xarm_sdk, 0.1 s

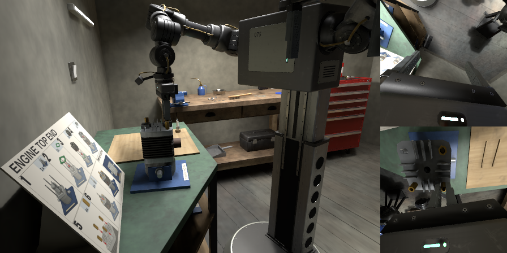R 523 -118 224, 0 0 -100, -23 -97 0, 12. L 485 407 427, 0 0 -100, 0 100 0, 110. Base. Camera 848 605 425, -48 -83 -30, -86 51 -4
right.set_servo_cartesian([523.2, -118.0, 224.1, 180.0, 0.2, -13.4])
right.set_gripper_position(93)
left.set_servo_cartesian([485.4, 406.7, 427.4, 179.9, 0.1, 180.0])
left.set_gripper_position(850)
base.move(0.0, 0.0, 0.0)

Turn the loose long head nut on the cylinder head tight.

right.set_servo_cartesian([522.8, -116.9, 225.1, 180.0, 0.2, -40.9])
right.set_gripper_position(0)
left.set_servo_cartesian([484.8, 407.4, 427.2, 180.0, 0.1, 180.0])
